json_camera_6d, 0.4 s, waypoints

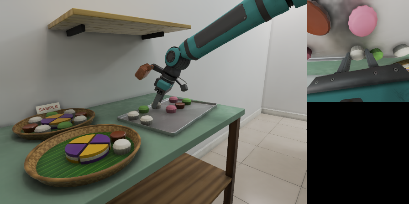R 14 9 793, -39 84 39, -36 25 -90, 42. Camera 241, -4 -97 -25
{"arm": {"position": [0.014, 0.009, 0.793], "rotation": [0.850, 0.486, -0.204, -0.359, 0.251, -0.899], "gripper": 0.042}}

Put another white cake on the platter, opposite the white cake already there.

{"arm": {"position": [-0.010, -0.025, 0.752], "rotation": [0.857, 0.480, -0.188, -0.340, 0.252, -0.906], "gripper": 0.037}}
